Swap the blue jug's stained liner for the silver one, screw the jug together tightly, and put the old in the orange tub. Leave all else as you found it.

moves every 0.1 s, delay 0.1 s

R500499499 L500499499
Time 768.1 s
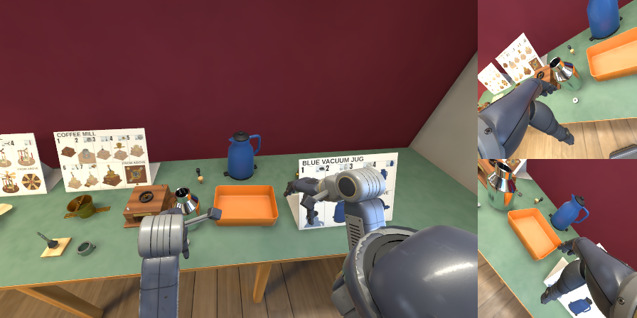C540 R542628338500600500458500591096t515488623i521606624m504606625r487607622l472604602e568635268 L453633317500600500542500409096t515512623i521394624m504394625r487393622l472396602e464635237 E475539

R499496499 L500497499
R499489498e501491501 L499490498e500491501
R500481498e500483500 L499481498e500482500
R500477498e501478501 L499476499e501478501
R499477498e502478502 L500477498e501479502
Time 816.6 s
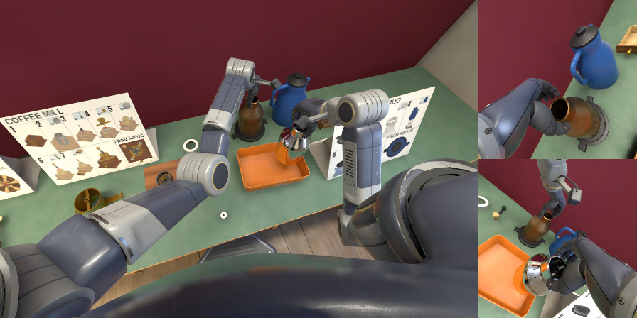C563 R544624340502600504471497596048t514514624i521578626m504577626r487571622l473573609e570628263 L507640387501600503470503405063t515489625i521413626m504410625r488409622l472408608e475598287 E490562

hold
Rt503529494m501489497 Li500499500
hold
hold
Lt500490500i500510500m500508500r500508500l500511501
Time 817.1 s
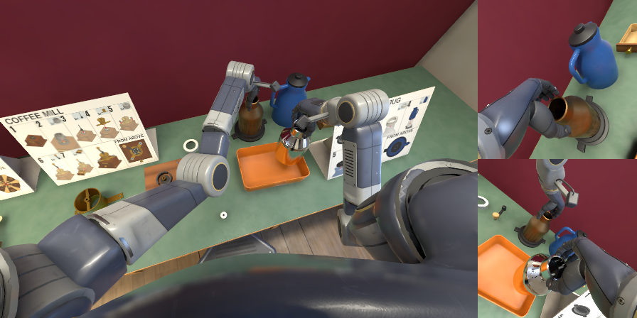C563 R544623340502600504471497596048t515514624i522578626m504577626r487571622l473573609e570628263 L507642387501600503470504405072t515496624i521410625m504410625r488409622l472408608e475598286 E490562

Lt500486500i500513500m500512500r500511500l500514501
Lt500487500i500513500m500512500r500511500l500513500
Lt500499500i500501500m500504500r500507500l500503500
Lt500491500i500504500m500499500
Lt501479497i499510499m500501499
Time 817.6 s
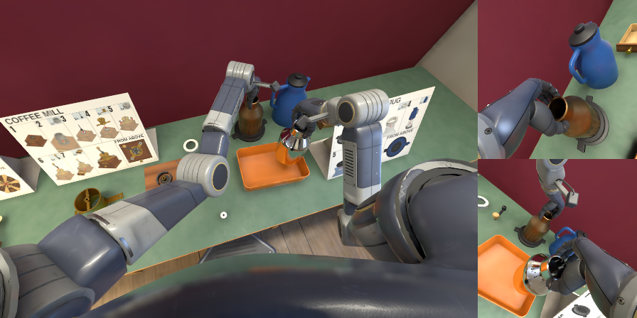C563 R544624340502600504471497596048t515514624i522578626m504577626r487571622l473573609e570628263 L507641387501600503470504405053t515488624i521420625m504420625r488422622l472422609e475598286 E490562

Lt502472494i499515498m501505499
hold
L499494499t503473494i499520497m500510498r500504500l500504500
L499484499m500511498
L497474498
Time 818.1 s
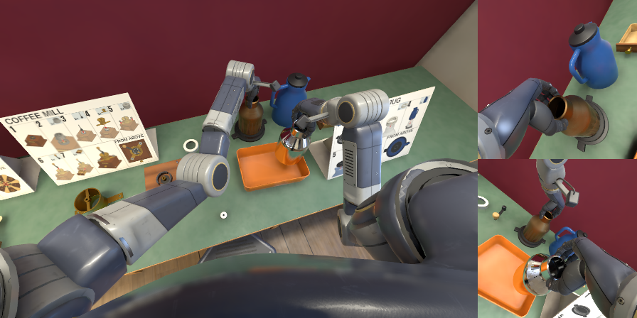C563 R544624340502600504471497596048t515514624i522578626m504577626r487571622l473573609e570628263 L507640387501600503470503405049t515484624i521419626m504420625r488425622l472423609e475598286 E490562

L492468494500499500500m501509498
L481472487500497500500e504505493
L468479480500496500500e501516486
R496498502 L459486475500495500500e496522484
R490498510 L454487473500494500500e493521485
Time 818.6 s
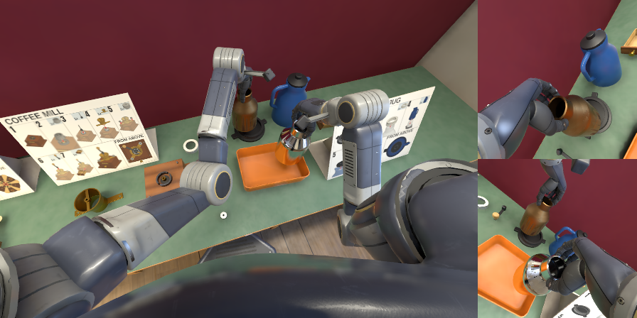C563 R543623340502600504471497596048t515514624i522578626m504577626r487571622l473573609e571628263 L495627379501600504476504403049t516484624i521420626m504420625r488426622l472425609e475604281 E490562

R484499518 L453487473499494500500
R479499524500499500500 L453487473499494500500
R476498528 L453487472499493500500
R474498531501499500500 L453486472500493500500t501472493
R472498532501498500500e502483535 L453486472500494500500
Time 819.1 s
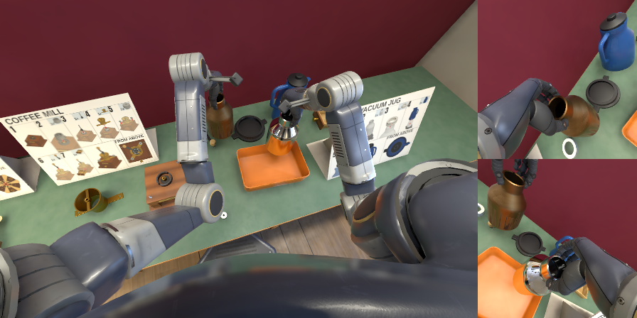C563 R532624355503600503470498595048t515514624i522578626m504577626r487571622l473573609e574622278 L470620365501600504488504401049t516484624i521420626m504420625r488426622l472425609e470614274 E490562

R472498532e500482535 L453487472499494501500
R472499532501499500500 L453487472499494501500
R473501532501499501500 L452488472499494500500e492503501
R473505532501499501500 L453489472499494500500
R474509531501498500500 L453490472499493500500
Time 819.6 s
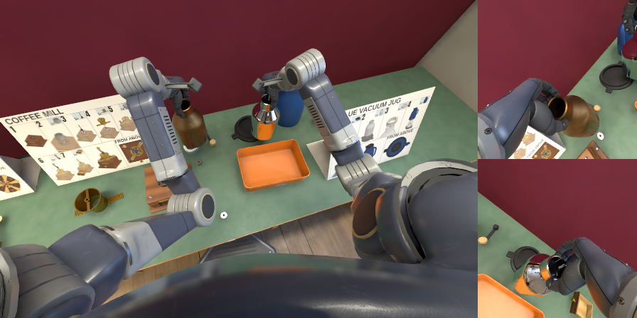C563 R517626373502600503467498594048t515514624i522578626m504577626r487571622l473573609e570613296 L445614350500600504499504400049t515484624i521420626m504420625r488426622l472425609e465617272 E490562

R477512528 L452492472500493500500
R480514523501499500500 L452494471500494500500
R485513517t504529494i498482497 L454495472499494500500
R490510512 L459497475499494500500
R495506507 L467498480500496500500e491499506
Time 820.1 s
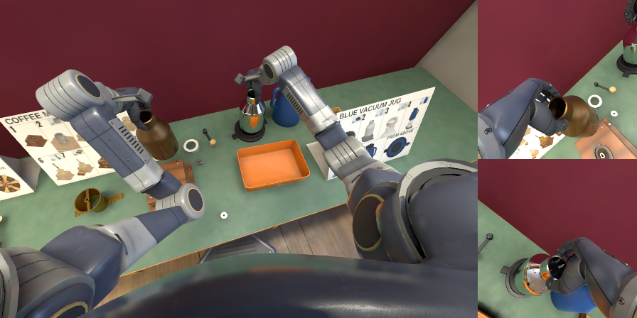C563 R508633385503600503466498594048t516514625i521579626m504577626r487571622l473573609e564609302 L422612337500600504510504401049t515484624i521420626m504420625r488426622l472425609e459619274 E490562

R498502502 L476498485500497501500e494498505
Rt500529493 L486498490e495499504
hold
L499498498
hold
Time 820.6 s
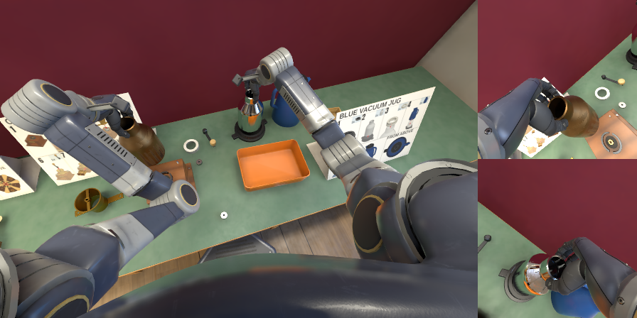C563 R507634387502600504466497594048t516514625i520579626m504577626r487571622l473573609e563609303 L413611331499600504514504401049t515484624i521420626m504420625r488426622l472425609e455618276 E490562

hold
hold
hold
hold
R501498498 L501499499
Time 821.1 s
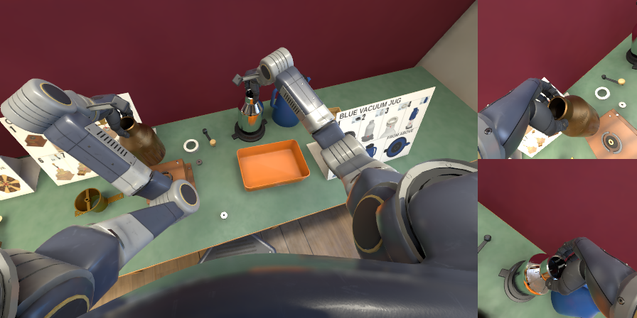C563 R507634387502600504466497594048t516515624i520579626m504577626r487571622l473573609e563609303 L413611331499600503514504401049t515484624i521420626m504420625r488426622l472425609e455618276 E490562

Rt500528494
L501498498
hold
hold
R500502498
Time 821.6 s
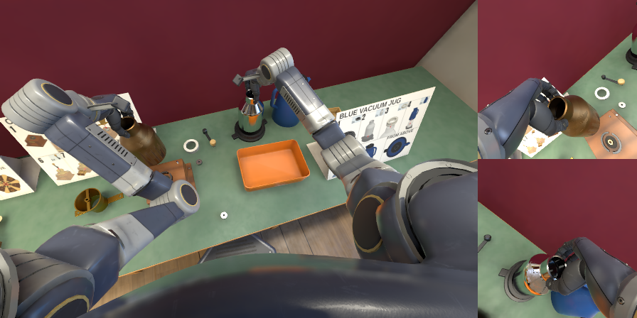C563 R507634387502600504466497594048t516514625i520579626m504577626r487571622l473573609e563609303 L413611331499600503514503401049t515484624i521420626m504420625r488426622l472425609e455618276 E490562

R500505499
R501507499
R501506499500499500500
R501506498
R500506498 Lt503472493i500519496m500509498
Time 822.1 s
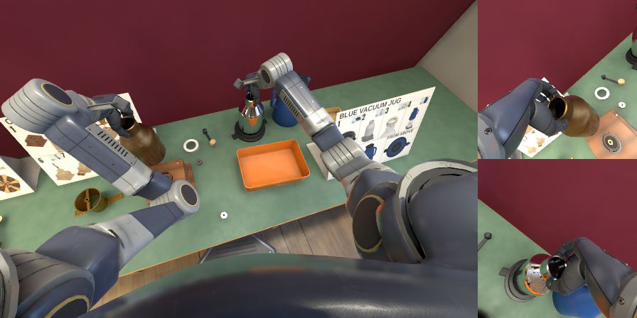C563 R507638387502600504465497594048t515514625i520579626m504577626r487571622l473573609e563610302 L413611331499600503514504401049t515484624i521420626m504420625r488426622l472425609e455618276 E490562

R500507499
R500506499t500529493i500482496e501500500
R500503498e502499501
hold
hold
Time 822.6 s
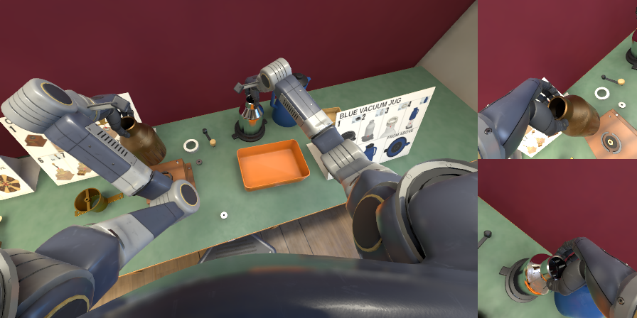C563 R507641387502600504465497594048t514514624i521578625m504577626r487571622l473573609e563611301 L413611331499600503514504401049t515484624i522420625m504420625r488426622l472425609e455618276 E490562

hold
hold
R500501499t501515498i500491499m500494498
Rt501500500i500500501m500499500
Rt500499500i500501500m500501500r500502500l500502500
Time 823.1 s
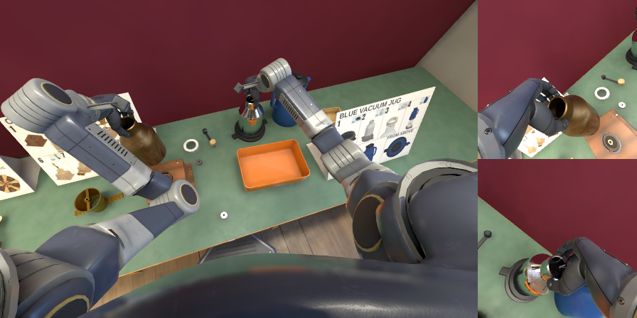C563 R507641387502600504465497594049t513514624i521579625m504578626r487571622l473573609e563611301 L413611331499600503514504401049t515484624i522420625m504420625r488426622l472425609e455618276 E490562

R500498498t500498500i500502500m500503500r500503500l500503500
R500489498t500497500i500503500m500504500r500505500l500505500
R499481498t501492500i500508500m500507500r500512500l500512500
R493485496500499500500t501486500i500515500m500514500r500519500l500519498
R485494493500497500500t501486500i500515500m500515500r500520500l500518496
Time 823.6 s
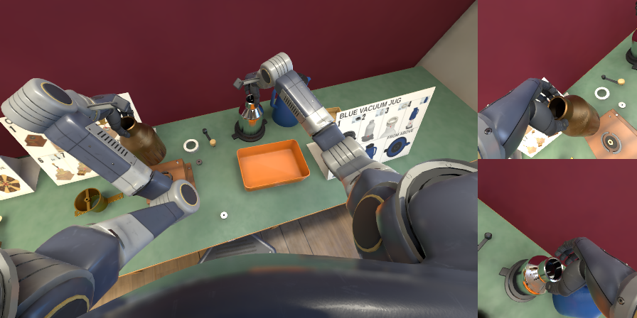C563 R507637387502600504465497594063t514507625i521586626m504584626r487580622l472583610e563610302 L413611331499600503514503401049t515484624i522420625m504420625r488426622l472425609e455618276 E490562

R476506490500494501500i500508499r500514500
R468517486500493501500t501497499m500504499
R463522484500492500500t501500500 L500499499
R460523483500491500500e486503500
R460523484500491501500l500501500e486502501
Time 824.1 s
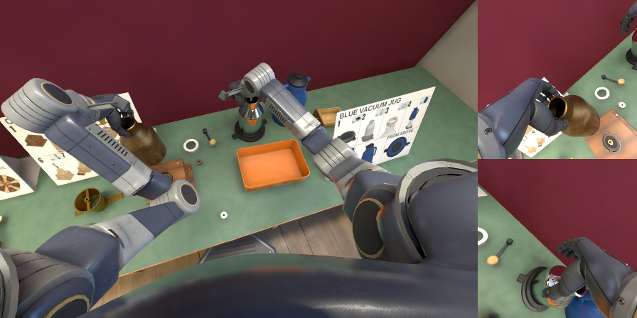C563 R490644380501600503453498588086t515496624i521597625m504597625r487598622l472597606e558612302 L413611331499600503514504401049t515484624i522420625m504420625r488426622l472425609e455618276 E490562

R461524483500491501500e484503501
R461524483500491501500e482502501
R460523483500491501500
R460523483500491501500
R460523483500491501500
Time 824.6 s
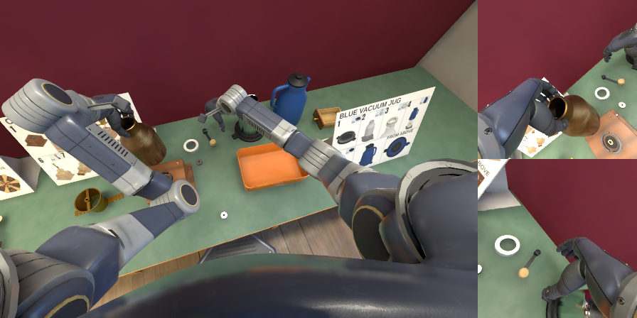C563 R468658371500600503438498579086t516496624i521597625m504597625r487598622l473597606e549613303 L413611331499600503514504401049t515484624i522420625m504420625r488426622l472425609e455618276 E490562

R461523483500491501500
R461523484500491501500
R462522484500491501500
R465520485501492501500
R473516488501494501500
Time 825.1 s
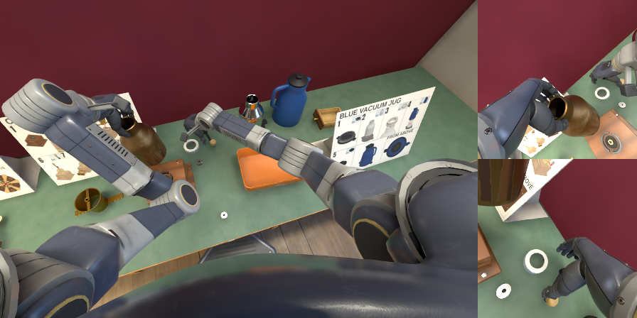C563 R446671363498600502426498567086t516496624i521597625m504597625r487598622l473597606e535611304 L413611331499600503514504401049t515484624i522420625m504420625r488426622l472425609e455618276 E490562

R481511491500496501500
R491505495500498501500
hold
hold
hold
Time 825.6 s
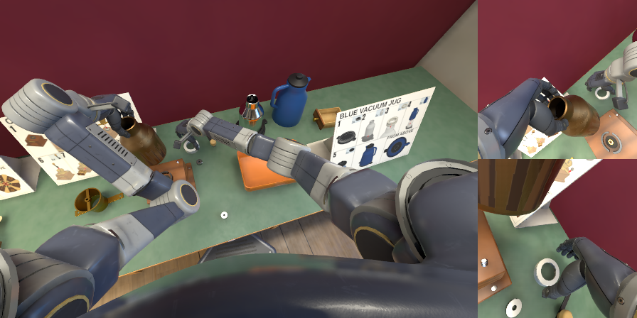C563 R439675360497600502422497563086t516496624i521597625m504597625r487598622l473597606e527610303 L413611331499600503514504401049t515484624i522420625m504420625r488426622l472425609e455618276 E490562

hold
hold
hold
hold
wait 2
R501511499 Lt504472493i499519497m500508499
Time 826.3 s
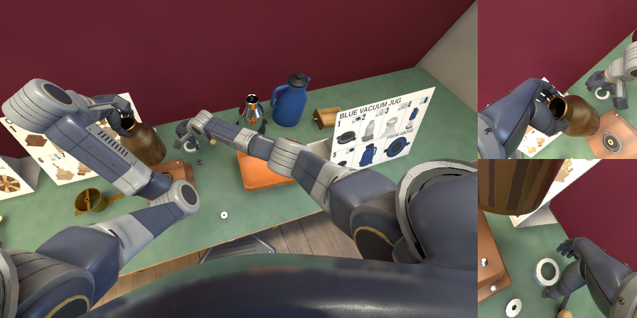C563 R439675360497600502422497563086t516496624i521597625m504597625r487598622l473597606e527610303 L413611331499600503514504401049t515484624i522420625m504420625r488426622l472425609e455618276 E490562

R500522500
R500525500
R500521500
R500512500
hold
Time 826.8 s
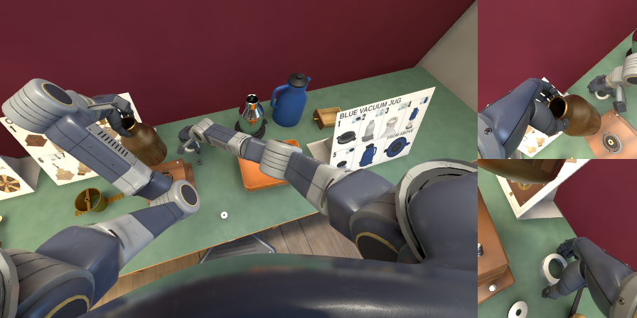C563 R438687361498600502422497563086t516496624i521597625m504597625r487598622l473597606e521609302 L413611331499600503514504401049t517484624i521419625m503420626r488426622l472425609e455618276 E490562

hold
Lt501473493
R502499498
hold
hold
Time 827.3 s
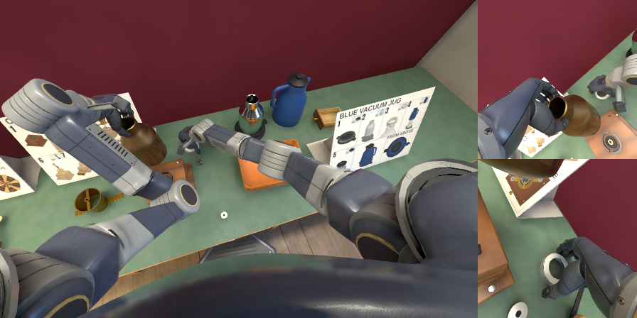C563 R438687361497600502422497563086t516496624i521597625m504597625r487598622l473597606e520609301 L413611331499600503514504401049t516484624i521419625m503420626r488426622l472425609e455618276 E490562

hold
Rt499508500i500490500m500491500r500493500l500492503
Rt499512500i500487500m500488500r500489500l500489503
Rt500511500i500487500m500488500r500489500l500488502
Rt500510500i500494500m500495500r500489500l500498500
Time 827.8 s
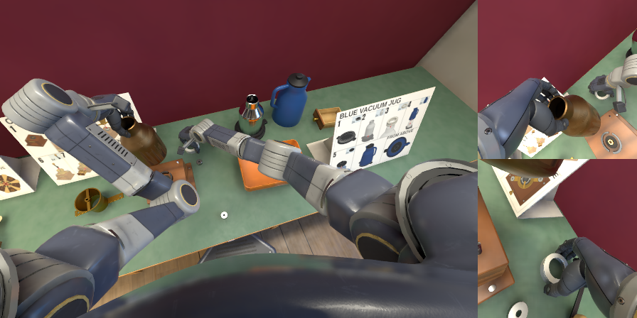C563 R438687361497600502422497563064t515506625i521585625m504586625r487588622l473584611e520609301 L413611331499600503514504401049t516484624i521419625m503420626r488426622l472425609e455618276 E490562

Rt500498500i500499500m500495500r500496500
Rt500502500i499498500m500499500r500494500l499498499
Rt501509500i499494500m500498500 Lt500473493m501509498
Rt501518499i499491500m500498500
R502492499t501519499i500491500m500496500
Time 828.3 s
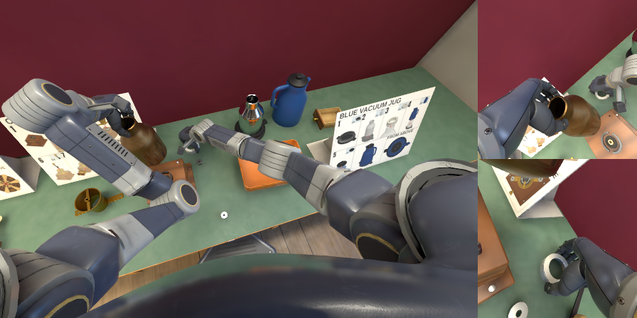C563 R438687361497600502422497563062t515507625i521584625m504584625r487580622l472581609e520609301 L413611331499600503514504401049t515484624i521420625m504420626r488426622l472425609e455618276 E490562

R504480500i500489499m501494499r500499500l500499500e513499507
R511470502501502501500i500488499m501493499r500498500e524502508
R520463505501505501500t500517499e532505505
R527459507501507502500e533507502
R529458508502508502500e531506500
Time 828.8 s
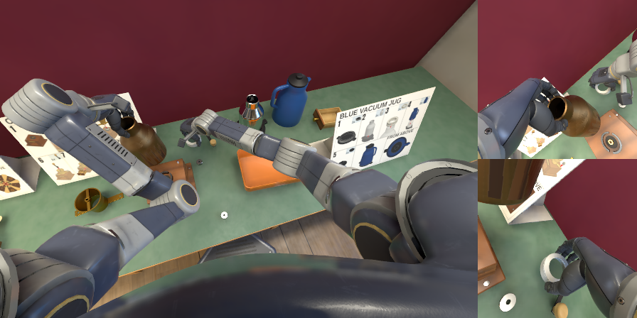C563 R444673363496600504426494567061t515508625i522584625m504584625r487578622l472580609e531610304 L413611331500600503514503401049t514484624i521420625m504420626r488426622l472425609e455618276 E490562

R529457508502508502500e526503499 Lt503473494
R529458508501508501500e522501500
R529458509501508501500e519500501
R530458509502508502500e518499501
R532459509502508502500
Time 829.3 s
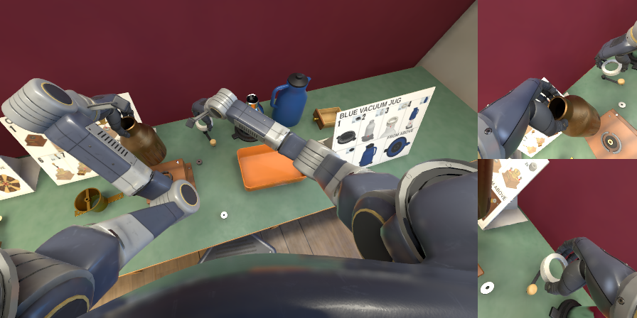C563 R460649368493599508437489577061t515508625i522584625m504584625r487578622l472580609e546613303 L413611331499600503514503401049t515484624i521420625m504420626r488426622l472425609e455618276 E490562

R535463511502508501500
R538468512502508501500
R542473513503509501500
R545481514503509501500
R547488515502508501500e520501493
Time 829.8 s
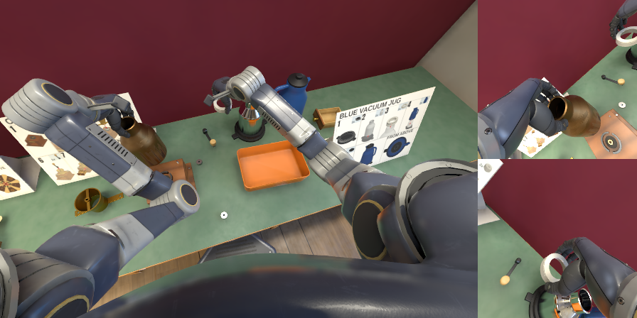C563 R483631377492598516453482586061t515508625i522584625m504584625r487578622l472580609e558614300 L413611331499600503514504401049t515484624i521420625m504420626r488426622l472425609e455618276 E490562

R547493515502508501500e520502491
R546496515503508501500e517503489
R540499512502507501500
R530499509501505500500
R518499505501503500500
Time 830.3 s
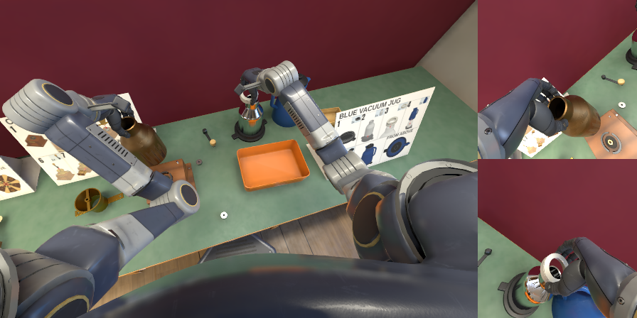C563 R505630384492598520465479591061t515508625i522584625m504584625r487578622l472580609e565615295 L413612331499600503514504401049t515484624i521420625m504420626r488426622l472425609e455619276 E490562

R507499501 Lt504472494
hold
hold
Rt502518498m500494499
hold
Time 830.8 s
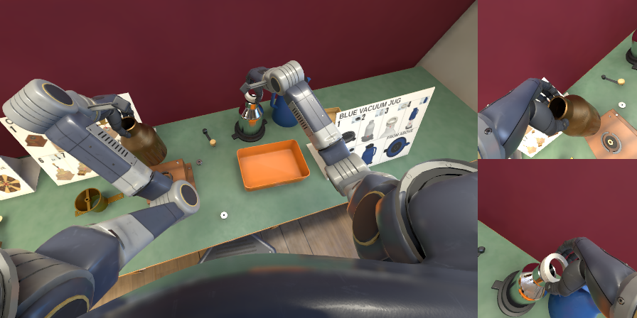C563 R508630385492598521466478591061t515508625i522584625m504584625r487578622l472580609e566616294 L413612331499600503514504401049t516484625i521420625m504420626r488426622l472425609e455619276 E490562

hold
hold
hold
Lt501472493
hold
hold
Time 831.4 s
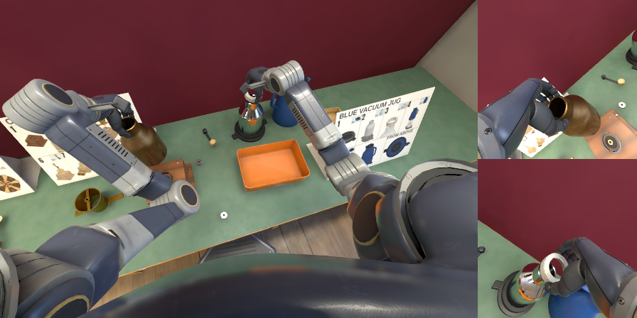C563 R508630385492598521466478591061t516508624i522584625m504584625r487578622l472580609e566616294 L413612331499600503514504401049t516484624i521420625m504420626r488426622l472425609e455619276 E490562

hold
R499507499500500499500
R499514499500501498500
R499513498
R499508499t500517499
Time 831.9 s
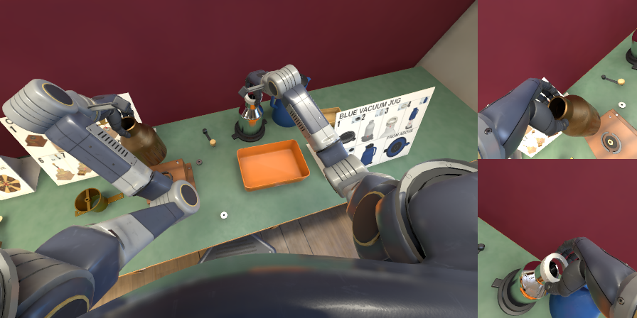C563 R507634385494598520466479592061t516508624i522584625m504584625r487578622l472580609e566617293 L413612331499600503514504401049t516484624i521420625m504420626r488426622l472425609e455619276 E490562

R499504500
R499501502
R499500503
R499500502
R499501501499500500500
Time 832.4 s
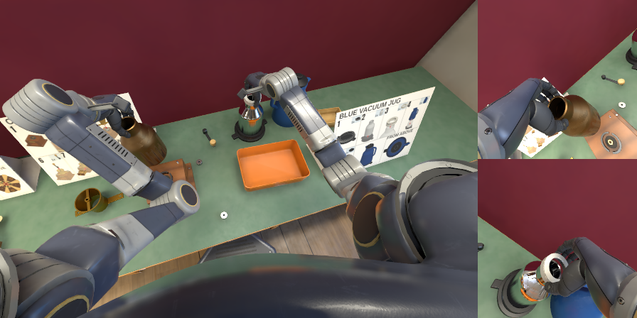C563 R507636386494598520466479592061t515508624i522584625m504584625r487578622l472580609e565617293 L413612331499600503514504401049t516484624i521420625m504420626r488426622l472425609e455619276 E490562

R500503500498500499500
R500505500495500498500
R499506500492500497500
R499506500490500496500
R500505500490500496500
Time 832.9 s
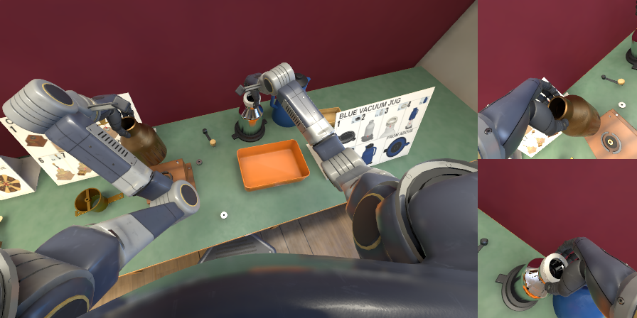C563 R506639387498600509466491594061t515508624i522584625m504584625r487578622l472580609e563613299 L413612331499600503514504401049t516484624i521420625m504420626r488426622l472425609e455619276 E490562

R500502499494500498500
hold
hold
R501499499
hold
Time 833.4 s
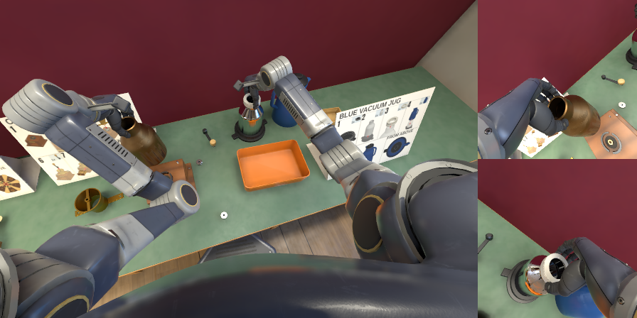C563 R507640387500600503466497594061t515508624i522584625m504584625r487578622l472580609e563611301 L413612331499600504514504401049t516484624i521420625m504420626r488426622l472425609e455619276 E490562

hold
hold
Rt500509500i500494500m500497500
R500500498t500501500i500499500m500499500
R500499498t500499500i500502500m500502500r500502500l500502500
R500497499t500498500i500503500m500503500r500503500l500503500
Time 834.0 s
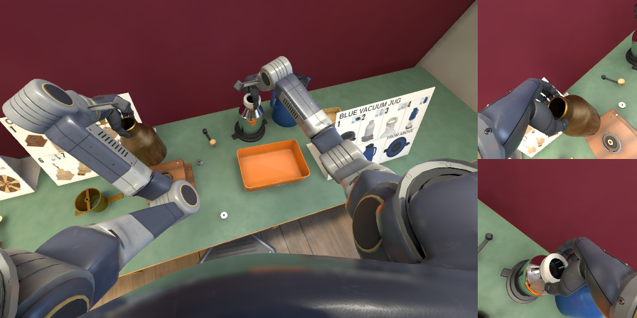C563 R507640387500600503466497594063t515506624i522585625m504585625r487578622l472581609e563611301 L413612331499600503514504401049t516484624i521420625m504420626r488426622l472425609e455619276 E490562

R502487500t500497500i500504500m500504500r500505500l500505500
R505478501t500493500i500508500m500507500r500512500l500510499e505489510
R517477506t500486500i499515500m500515500r500520500l500517495
R530480512t500486499i499515499m500515500r500521499l500515494
R540481517499499500500l500510495
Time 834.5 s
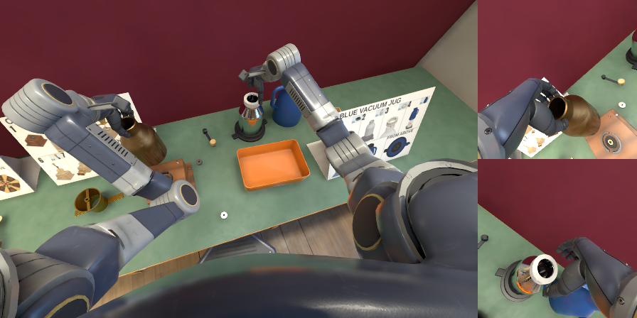C563 R512631389500600503466497594089t515494625i521599626m504598626r487596623l472596606e565608304 L413611331499600503514504401049t516484624i521420625m504420626r488426622l472425609e455618276 E490562

R545482519l500505498
R548485520
R548488520
R548491521500500501500
R547495520e511481508
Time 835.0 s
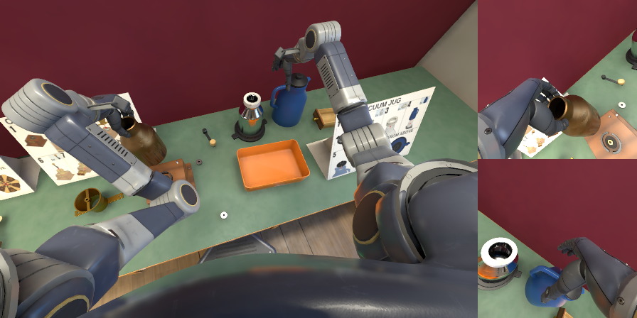C563 R537624401500600502465498593096t515489623i521604624m504604625r487605621l472603603e572600307 L413611331499600503514504401049t516484624i521420625m504420626r488426622l472425609e455618276 E490562

R543498518
R536499515500501500500
R523503509
R510507503
R503506500
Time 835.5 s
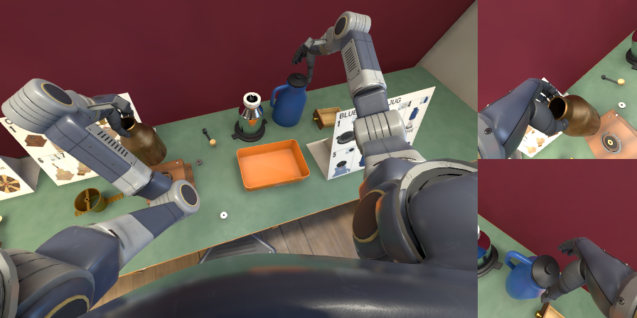C563 R556624409499600501465498594096t515489623i521604624m504604625r487605621l472603603e576592310 L413611331499600503514504401049t516484624i521420625m504420626r488426622l472425609e455618276 E490562

hold
hold
hold
hold
R498507498
R496515498
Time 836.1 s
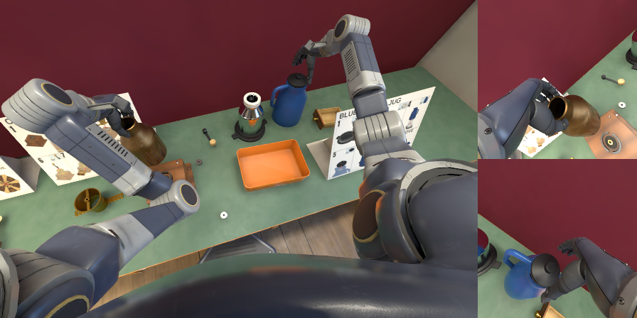C563 R556626410499600502465498594096t515489623i521604624m504604625r487605621l472603603e576593310 L413611331499600503514504401049t516484624i521420625m504420626r488426622l472425609e455618276 E490562

R495521498
R496524498
R497521498
R499515498
R500507498
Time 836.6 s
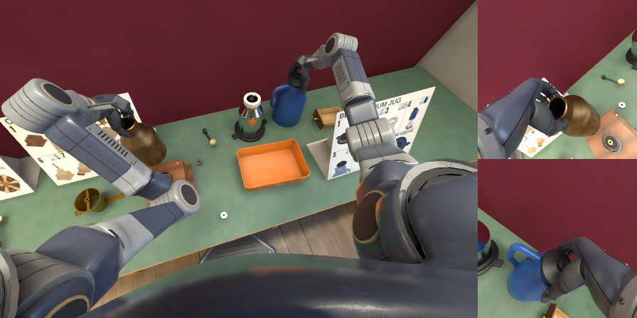C563 R555639409499600501465499594096t515489623i521604624m504604625r487605621l472603603e573598308 L413611331499600503514504401049t516484624i521420625m504420626r488426622l472425609e455618276 E490562

hold
hold
hold
R499499499
hold
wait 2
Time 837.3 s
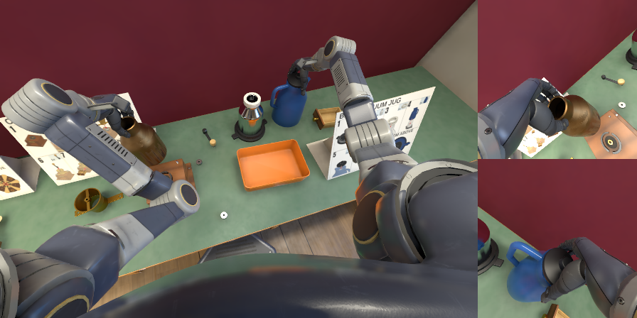C563 R555639410499600502465498594096t515489623i521604624m504604625r487605621l472603603e573598308 L413611331499600503514504401049t516484624i521420625m504420626r488426622l472425609e455618276 E490562

Rt500511501i500488501m500492500r500491500l500495503
Rt500515501i500485501m500488500r500487500l501492504
Rt500513500i500487500m500488500r500487500l501492504
Rt500497500i500502500m500488500r500487500l501491504
Rt500507501i500496501m500499500r500496500
Rt500524501i500488501m500497500
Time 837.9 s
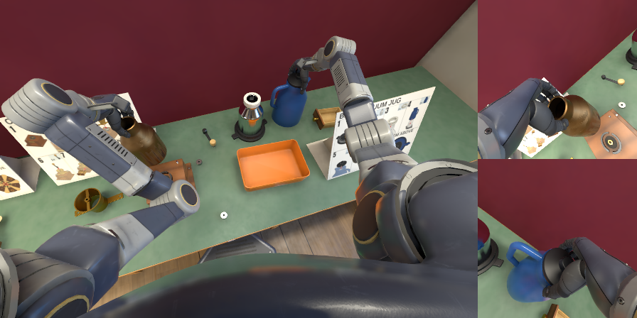C563 R555639410499600502465498594082t515496624i521595625m504592626r487587621l473592608e573598308 L413611331499600503514503401049t516484624i521420625m504420626r488426622l472425609e455618276 E490562

Rt501540497i500480500m500494499r500501500
Rt502542495i499478499m501490499r501495500
R499492498m501489499r501493500
R499481499500499500500t502538496i499476500
R499467499
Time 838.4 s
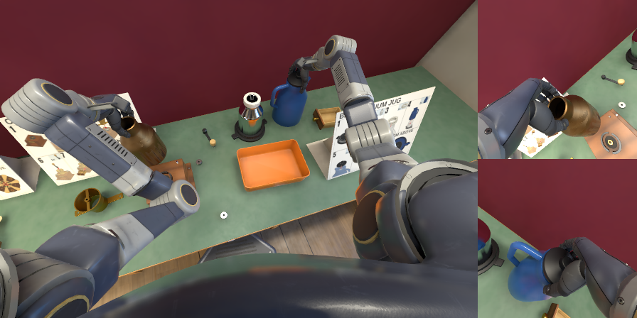C563 R555638409499600501465499594077t516502625i522594625m504594625r487588621l473590609e573598308 L413611331499600503514503401049t516484624i521420625m504420626r488426622l472425609e455618276 E490562

R499455498501499500500r500495500e507481508
R500448498500498500500
R500445498500498500500
R498446498500498500500
R498446498500498500500
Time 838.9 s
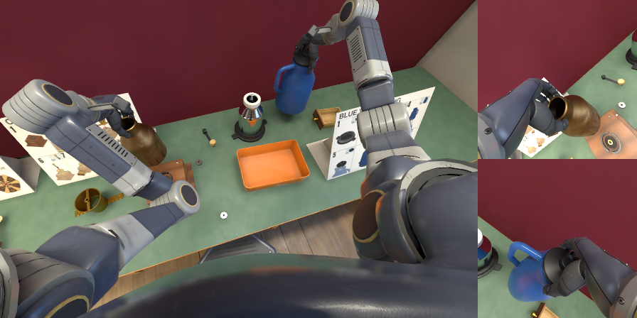C563 R555613409499600502462498593077t516501625i522594625m504594625r487588622l473590609e576588312 L413611331499600503514504401049t516484624i521420625m504420626r488426622l472425609e455619275 E490562

R494447496500498500500
R486449492500497500500
R475455487500497500500e497479507
R465465482500497500500r501496500
R459477478500497500500
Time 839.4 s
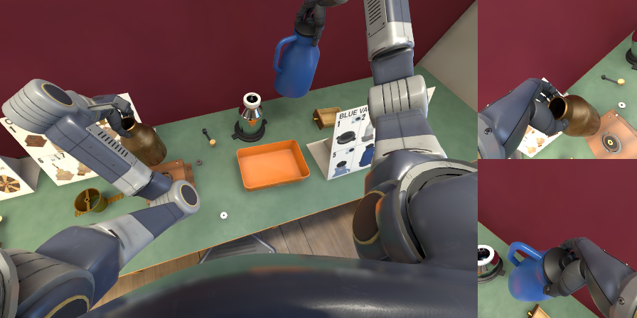C563 R547587406500600502458498591077t516501625i522594625m504594625r487588622l473590609e576575317 L413611331499600503514503401049t516484624i521420625m504420626r488426622l472425609e455618275 E490562

R454488476
R453496476500498500500
R453498476500497500500
R454498477e487504504
R457498478499498500500e487501504
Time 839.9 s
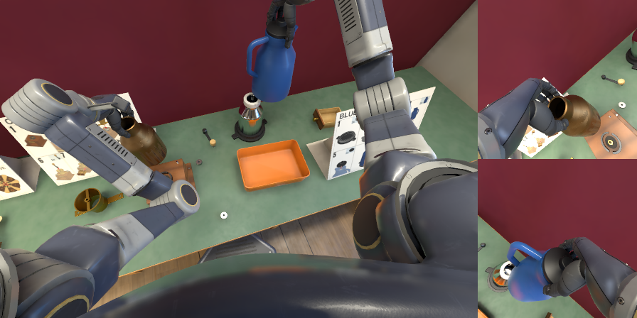C563 R522583393500600502454498589077t516501625i522594625m504594625r487588622l473590609e571578318 L413611331499600503514503401049t516484624i521420625m504420626r488426622l472425609e455618275 E490562

R465499481
R474499486500498501500
R485499491
R494498496
hold
